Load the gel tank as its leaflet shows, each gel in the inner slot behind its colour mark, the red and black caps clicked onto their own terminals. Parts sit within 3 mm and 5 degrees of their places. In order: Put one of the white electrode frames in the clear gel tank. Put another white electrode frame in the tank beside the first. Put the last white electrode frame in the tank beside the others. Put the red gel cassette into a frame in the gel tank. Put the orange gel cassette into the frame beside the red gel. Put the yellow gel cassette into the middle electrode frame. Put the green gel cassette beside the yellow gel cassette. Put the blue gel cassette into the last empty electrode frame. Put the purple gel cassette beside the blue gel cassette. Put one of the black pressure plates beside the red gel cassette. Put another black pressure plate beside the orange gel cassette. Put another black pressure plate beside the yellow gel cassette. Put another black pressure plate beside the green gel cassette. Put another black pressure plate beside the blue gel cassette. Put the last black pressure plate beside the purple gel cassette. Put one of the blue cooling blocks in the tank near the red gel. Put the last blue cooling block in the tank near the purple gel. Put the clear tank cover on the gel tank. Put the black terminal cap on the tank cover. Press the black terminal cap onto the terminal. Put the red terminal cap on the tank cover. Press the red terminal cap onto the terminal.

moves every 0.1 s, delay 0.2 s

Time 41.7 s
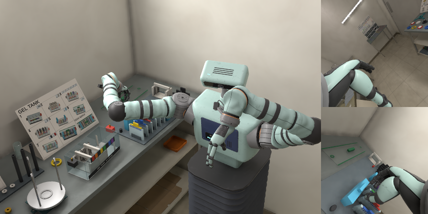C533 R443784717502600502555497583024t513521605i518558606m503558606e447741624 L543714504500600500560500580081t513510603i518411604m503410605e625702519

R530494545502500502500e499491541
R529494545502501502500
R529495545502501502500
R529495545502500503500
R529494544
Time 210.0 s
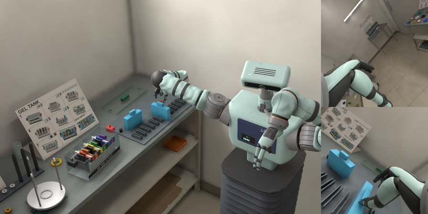C533 R492802743476597492422486561032t512509604i512570605m505537562e496732676 L581714499500600500562500578081t513510603i518411604m503410605e663702511

hold
R501505500
R501512500
R502512501
R502510501t500503500i500497500
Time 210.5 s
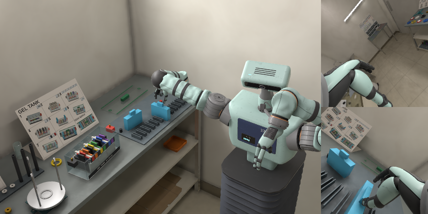C533 R492804743476597492422486561032t512509604i512570605m505537562e496732677 L581714499500600500562500578081t513510603i518411604m503410605e663702511

R501507500t500506500i500495500
R501503500
Rt500505500i500495500
Rt500499500i500495500
Ri500495500
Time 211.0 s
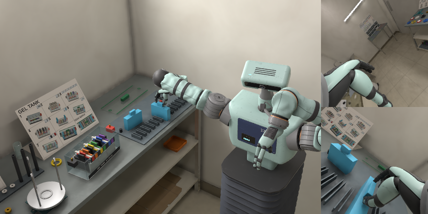C533 R492809743476597492422486561026t512513605i512566605m505537562e497732679 L581714499500600500562500578081t513510603i518411604m503410605e663702511

Rt501503500
Rt501511498i501491498m500500498
Rt501517497i502485496m500500497
R501497500t501517497i502484496
R501486500t501517497i502483496m500500497
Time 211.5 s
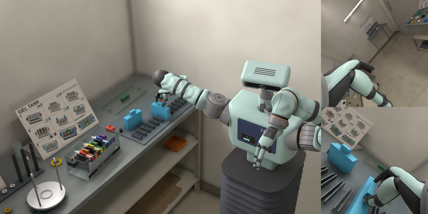C533 R492809743476597492422486561024t513513605i512562605m505537562e497732679 L581713499500600500562500578081t513510603i518411604m503410605e663702511

R502473500m500500497
R501461498
R498452495m500500497
R491452488
R482458480
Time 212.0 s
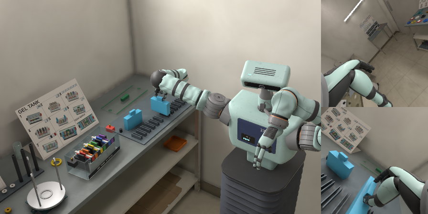C533 R491797743477597492422486561022t512514605i512561605m506537557e495731675 L581713499500600500562500578081t513510603i518411604m503410605e663702511

R474471472499499500500m500500498
R470482466
R468489463500498501500e489504456
R467493463e491507455
R467495463t501518496m500501499e495505455
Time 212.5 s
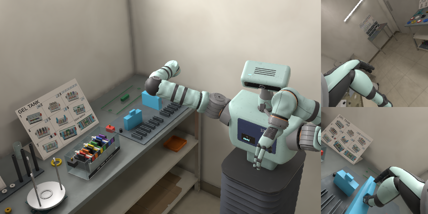C533 R478780728477597492421487560022t512514605i512561605m506537554e489729655 L581714499500600500562500578081t513510603i518411604m503410605e663702511

R467494463500499500500
R467494463500498500500
R467494463
R467493463
R467493462499499500500
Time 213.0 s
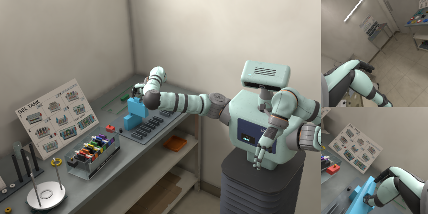C533 R460778706477597491420486558023t512514604i512561605m506538553e488732629 L581714499500600500562500578081t513510603i518411604m503410605e663702511

R467494462499498500500
R467494463500498501500
R468493463
R468493463500499501500
R467493463
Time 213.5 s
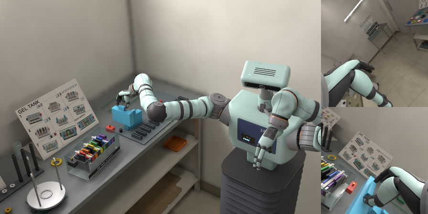C533 R441776684477597491419487557023t512514604i512561605m506538553e492737610 L581714499500600500562500578081t513510603i518411604m503410605e663701512

R467493463500498500500
R467493463
R467493463
R467493463499499501500
R467493463
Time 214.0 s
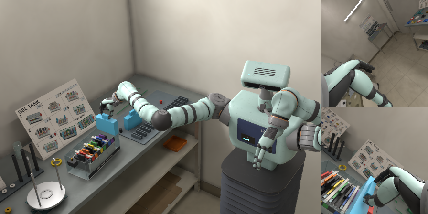C533 R424774664478597490417487555023t512514604i512561605m506538553e497741600 L581714499500600500562500578081t513510603i518411604m503410605e663701512

R467493464500498501500
R467493463
R467493463
R468493464500499501500
R470496467500498501500
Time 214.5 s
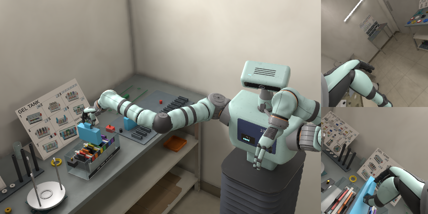C533 R403772639478597490416487553023t512514604i512561605m506538553e497744599 L581714499500600500562500578081t513510603i518411604m503410605e663701512

R474500472
R484508482
R493516492
R498514498
R502509501
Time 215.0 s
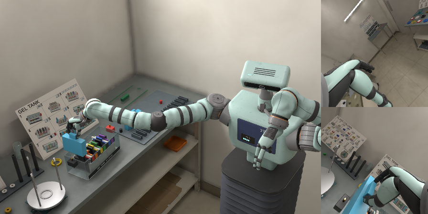C533 R390775624478597490416486552023t512514604i512561605m506538553e492747607 L581714499500600500562500578081t513510603i518411604m503410605e663701512

R503503501
hold
hold
hold
hold
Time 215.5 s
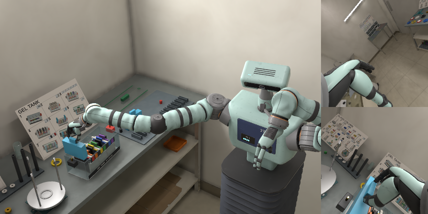C533 R389780623478597489416486552023t512514604i512561605m506538553e492750607 L581714499500600500562500578081t513510603i518411604m503410605e663701512

hold
R503496500
hold
hold
hold
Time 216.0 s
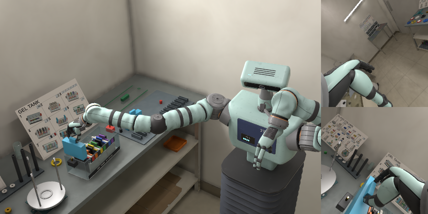C533 R389779623478597489416486552023t512514604i512561605m506538553e492750607 L581714499500600500562500578081t513510603i518411604m503410605e663701512

R503499502499500499500
R503501503498500498500
R502502502
R502503501
R503503500
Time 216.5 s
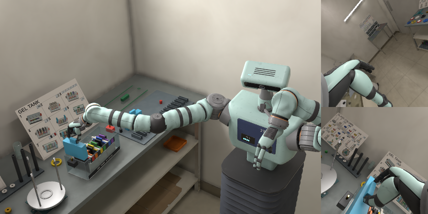C533 R389781624480597488415489552023t512514604i512561605m506538553e492750608 L581714499500600500562500578081t513510603i518411604m503410605e663701512

R503503500
hold
hold
hold
R503505501
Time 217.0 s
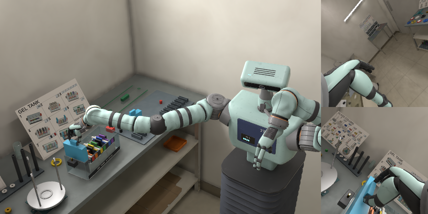C533 R389783624480597488415489552023t512514604i512561605m506538553e492752608 L581714499500600500562500578081t513510603i518411604m503410605e663701512

R503514501
R502519500
R502522500
R502524501
R502524501e500512502
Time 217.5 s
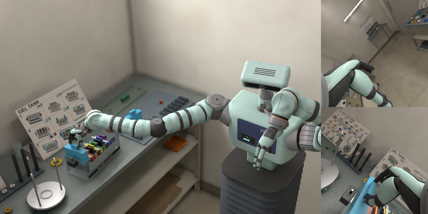C533 R389791624480597488415489552023t512514604i512561605m506538553e492756608 L581714499500600500562500578081t513510603i518411604m503410605e663701512

R503523500
R503522500
R502518500
R502514501t502513498i502488498
R502507501t501505500i501496500
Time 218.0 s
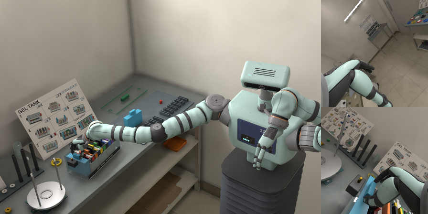C533 R389806624480597488415489552023t512514604i512561605m506538553e492764608 L581714499500600500562500578081t513510603i518411604m503410605e663702512

Rt500499500i500501500
Rt499499500
Rt499498500i499502500
Rt500498500i500502500
Rt500495500i500506500m500500501
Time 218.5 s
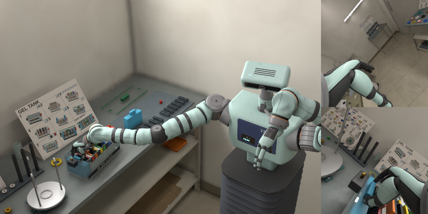C533 R389809624479597488415489552025t512513605i512563605m506538553e492766610 L581714499500600500562500578081t513510603i518411604m503410605e663702512

Rt500497500m500499505
Rm500498506
R502498500m500499506
Rt501500500m500500505
R502495501
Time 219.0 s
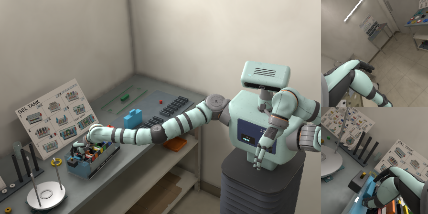C533 R389809624480597488415489552031t512509605i512569605m506536558e492766610 L581714499500600500562500578081t513510603i518411604m503410605e663702512

R502482501
R503469502500499500500m500500501
R508465508501497500500
R513469517502493500500
R521482529504488500500
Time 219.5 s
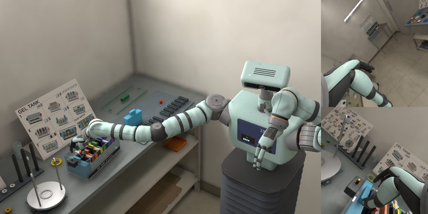C533 R390801625480597488415489551032t513509605i512570605m506536562e492763608 L581714499500600500562500578081t513510603i518411604m503410605e663702512

R528494540506484499500
R531499544506483499500
R531500545506483499500
R531500545507482498500e493492514
R532500545507482498500
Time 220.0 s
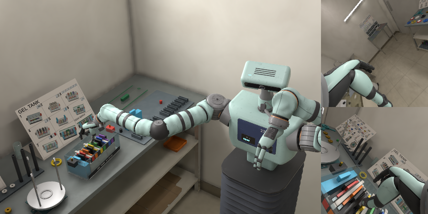C533 R402795644482598491405485526032t513509605i512570605m506536562e494757604 L581714499500600500562500578081t513510603i518411604m503410605e663702512

R532499544506482499500
R531499544506482498500
R531499544506482498500
R531499544506482499500
R531499544506483499500
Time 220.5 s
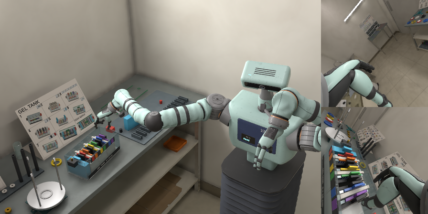C533 R418796670486599498402486490032t513509605i512570605m506536562e489753615 L581714499500600500562500578081t513510603i518411604m503410605e663702512

R531499544506483498500
R531499544506482498500
R531498544507482499500
R532499543506483499500
R532499543506483498500
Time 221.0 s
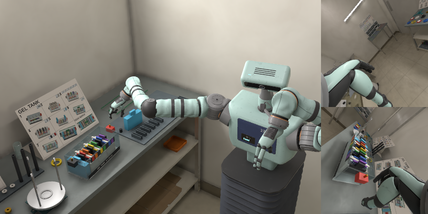C533 R434796696486599506411490455032t513509605i512570605m506536562e484749637 L581714499500600500562500578081t513510603i518411604m503410605e663702512

R531498543506483498500
R529500540506484499500
R523504531505488500500
R515507521503492500500
R508510510502496499500
